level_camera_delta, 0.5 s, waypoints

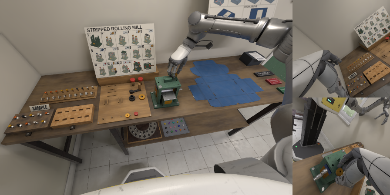R 168 422 510, -1 100 1, -81 0 -58, 26, tips 15 30 134, 26 71 136, 7 72 136, -11 44 71. L -569 153 219, 0 100 0, 16 0 -99, 104, tips 9 10 133, 25 -112 135, 6 -113 135, -11 -113 131. Base. Head -9 51. Camera 599, 0 78 62, 100 0 0

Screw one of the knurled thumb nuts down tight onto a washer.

R499500499499417499478t501512497i499491499m500493498r500500499 L499500499500500500500 B500500500
